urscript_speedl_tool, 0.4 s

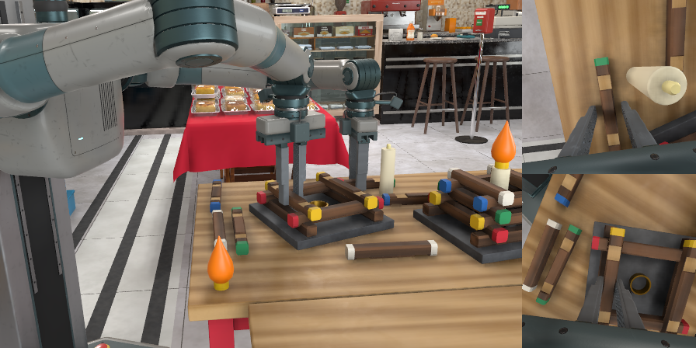R 53 351 960, 0 100 0, 90 0 43, 21. L 227 396 1178, 0 100 0, 11 0 -99, 46. Base. Camera 1213, -1 30 95, 100 2 0

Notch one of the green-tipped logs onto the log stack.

speedl(in_tool([0.000, 0.000, -0.001, 0.00, 0.01, 0.00]), a=5) # right
rq_move(163) # right
speedl(in_tool([-0.001, 0.000, 0.001, 0.00, -0.01, 0.00]), a=5) # left
rq_move(254) # left
set_base([0.000, 0.000, 0.000])
